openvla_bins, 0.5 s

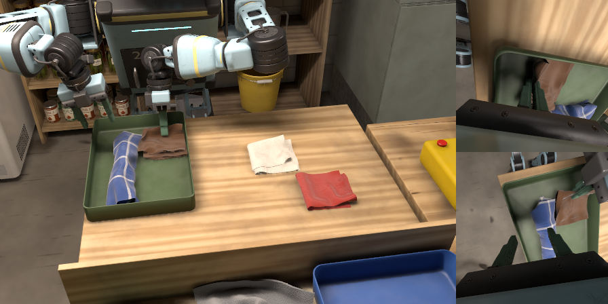R -340 -84 1258, 20 71 68, 97 -24 -4, 62. L -182 -61 1374, 5 94 32, 12 32 -94, 4. Base. Camera 832, -1 -78 -62

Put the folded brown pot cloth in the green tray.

128 128 128 128 128 128 143 128 128 129 128 128 128 4 128 128 128
